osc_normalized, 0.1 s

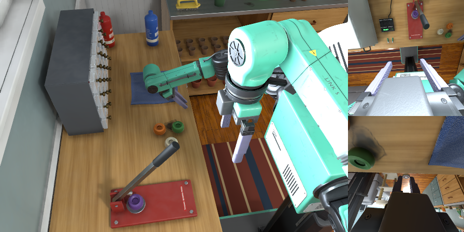R 326 -495 46, -60 5 -80, -10 -100 1, 20. L 331 24 502, 0 2 -100, 1 -100 -2, 80. Camera 500 342 984, -10 -63 -77, -99 14 0

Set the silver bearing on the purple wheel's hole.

[0.029, 0.096, 0.046, 0.005, 0.003, -0.112, 1.00, 0.000, 0.000, 0.000, 0.000, 0.000, 0.000, -1.00]
